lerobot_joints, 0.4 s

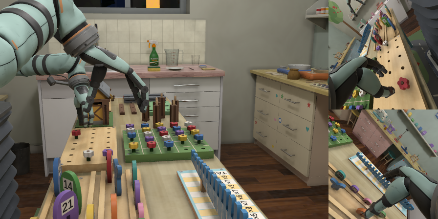R joints 42 53 -35 134 79 -121 106, 430 -183 198, 0 0 -100, 100 0 0, 81, tips 13 -10 103, 18 89 104, 3 90 105. L joints -2 54 -9 121 93 -76 -16, 337 269 54, 0 0 -100, -46 89 0, 36, tips 12 -15 105, 20 -63 105, 6 -64 105. Torso joints 266. Base. Camera 424 -813 334, 15 96 -22, 99 -15 0
{"right_j1.pos": 42.4, "right_j2.pos": 53.5, "right_j3.pos": -34.6, "right_j4.pos": 134.0, "right_j5.pos": 78.9, "right_j6.pos": -120.8, "right_j7.pos": 105.9, "right_grip.pos": 100, "right_thumb_x.pos": 12.6, "right_thumb_y.pos": -10.3, "right_thumb_z.pos": 103.3, "right_index_x.pos": 17.8, "right_index_y.pos": 89.0, "right_index_z.pos": 104.3, "right_middle_x.pos": 3.4, "right_middle_y.pos": 89.6, "right_middle_z.pos": 105.3, "left_j1.pos": -2.0, "left_j2.pos": 54.0, "left_j3.pos": -8.9, "left_j4.pos": 121.3, "left_j5.pos": 93.3, "left_j6.pos": -75.5, "left_j7.pos": -16.5, "left_grip.pos": 45, "left_thumb_x.pos": 12.3, "left_thumb_y.pos": -14.8, "left_thumb_z.pos": 104.7, "left_index_x.pos": 20.1, "left_index_y.pos": -63.5, "left_index_z.pos": 105.3, "left_middle_x.pos": 5.8, "left_middle_y.pos": -63.5, "left_middle_z.pos": 105.3, "t1.pos": 265.6, "forward.pos": 0.0, "left.pos": 0.0, "turn_left.pos": 0.0}

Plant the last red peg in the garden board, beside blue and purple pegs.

{"right_j1.pos": 42.7, "right_j2.pos": 53.5, "right_j3.pos": -34.6, "right_j4.pos": 133.9, "right_j5.pos": 79.1, "right_j6.pos": -120.9, "right_j7.pos": 106.0, "right_grip.pos": 100, "right_thumb_x.pos": 12.6, "right_thumb_y.pos": -10.3, "right_thumb_z.pos": 103.3, "right_index_x.pos": 17.8, "right_index_y.pos": 89.0, "right_index_z.pos": 104.3, "right_middle_x.pos": 3.4, "right_middle_y.pos": 89.6, "right_middle_z.pos": 105.3, "left_j1.pos": -8.4, "left_j2.pos": 52.3, "left_j3.pos": -8.0, "left_j4.pos": 121.5, "left_j5.pos": 91.1, "left_j6.pos": -72.6, "left_j7.pos": -22.7, "left_grip.pos": 45, "left_thumb_x.pos": 12.5, "left_thumb_y.pos": -14.8, "left_thumb_z.pos": 104.7, "left_index_x.pos": 20.1, "left_index_y.pos": -63.5, "left_index_z.pos": 105.3, "left_middle_x.pos": 5.8, "left_middle_y.pos": -63.6, "left_middle_z.pos": 105.3, "t1.pos": 264.5, "forward.pos": -0.1, "left.pos": 0.1, "turn_left.pos": 0.0}
